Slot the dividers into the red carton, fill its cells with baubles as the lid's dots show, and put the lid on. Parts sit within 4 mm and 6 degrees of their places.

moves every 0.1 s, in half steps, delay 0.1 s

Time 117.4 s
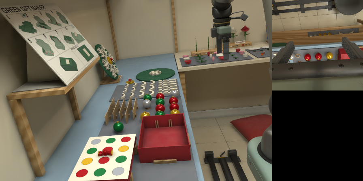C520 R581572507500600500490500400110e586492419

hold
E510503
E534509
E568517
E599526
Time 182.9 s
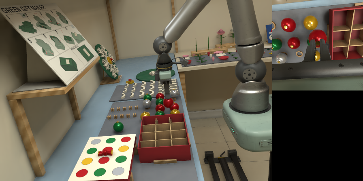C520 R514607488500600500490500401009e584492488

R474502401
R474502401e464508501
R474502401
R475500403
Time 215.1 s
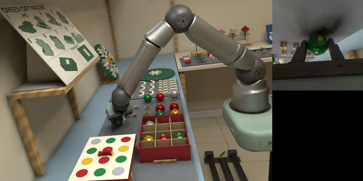C520 R454633504477577560407500464047e530523470

R502482498491496496500
R510476500486494489500
R518476498480492483500
R520482496476492482500
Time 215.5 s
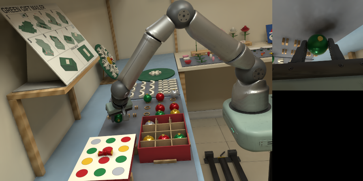C520 R456629504481584551409503459047e534518478

R521494494474490481500
R526502497473488479500
R530502498473488479500
R532502496471490479500
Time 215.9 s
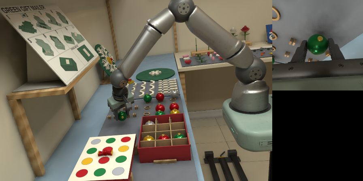C520 R462628503491594532413508451047e537515490

R534502495471490479500
R534500497471488479500
R534500497471488479500
R534500497471490479500
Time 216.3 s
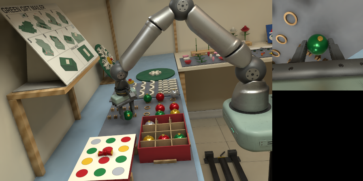C520 R469628502504599511419510442047e539515502

R534500497471490477500
R534498497471488477500
R534498497471488479500
R536498497473490479500
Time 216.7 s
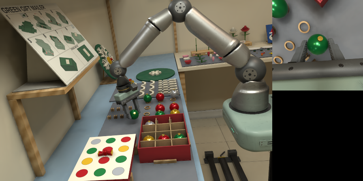C520 R477628501520597490426509433047e539519512

R536498497473490479500
R534498497471488479500e494530544
R531496500471488479500e492534544
R522498500476490480500
